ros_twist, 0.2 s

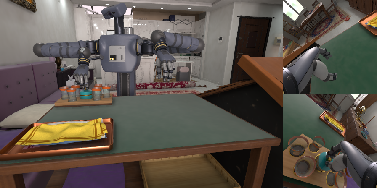R 424 -89 87, 1 1 -100, 96 28 1, 7, tips 14 31 124, 23 52 124, 5 54 124, -10 43 56, -22 42 51. L 473 352 168, 0 0 -100, -86 -50 0, 62, tips 15 -8 124, 24 -85 126, 6 -85 125, -10 -40 66, -22 -39 59. Base. Camera 1235 386 286, -95 -17 -26, -18 98 0

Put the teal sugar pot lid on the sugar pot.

right_twist: {linear: {x: 0.002, y: -0.002, z: 0.032}, angular: {x: 0.00, y: 0.00, z: 0.00}}
right_gripper: {position: 0.000}
right_thumb: {thumb_x: 0.000, thumb_y: 0.000, thumb_z: 0.000}
right_index: {index_x: 0.000, index_y: 0.000, index_z: 0.000}
right_middle: {middle_x: 0.000, middle_y: 0.000, middle_z: 0.000}
right_ring: {ring_x: 0.000, ring_y: 0.000, ring_z: 0.000}
right_little: {little_x: 0.000, little_y: 0.000, little_z: 0.000}
left_twist: {linear: {x: 0.000, y: 0.000, z: 0.000}, angular: {x: 0.00, y: 0.00, z: 0.00}}
left_gripper: {position: 0.062}
left_thumb: {thumb_x: 0.000, thumb_y: 0.000, thumb_z: 0.000}
left_index: {index_x: 0.000, index_y: 0.000, index_z: 0.000}
left_middle: {middle_x: 0.000, middle_y: 0.000, middle_z: 0.000}
left_ring: {ring_x: 0.000, ring_y: 0.000, ring_z: 0.000}
left_little: {little_x: 0.000, little_y: 0.000, little_z: 0.000}
cmd_vel: {linear: {x: 0.000, y: 0.000}, angular: {z: 0.00}}
